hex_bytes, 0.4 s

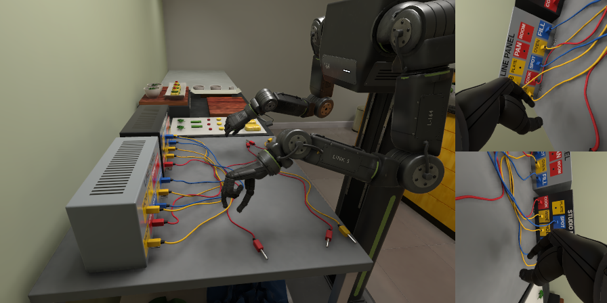R 21 381 949, -33 82 47, -82 -1 -57, 12, tips 12 22 104, 13 56 105, 5 37 62, -8 34 55, -18 33 49. L 20 366 464, -24 85 -46, 97 17 -19, 11, tips 13 -23 104, 13 -56 105, 5 -36 62, -8 -34 56, -17 -33 50. Base. Camera 460, 1 44 90, 100 -2 0

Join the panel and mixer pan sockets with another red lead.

8AC5D589998C800A3ADA380080080080080080080080080080080080080080080080E9A390F59374958DDC2800800800800800800800800800800800800800800800800800800
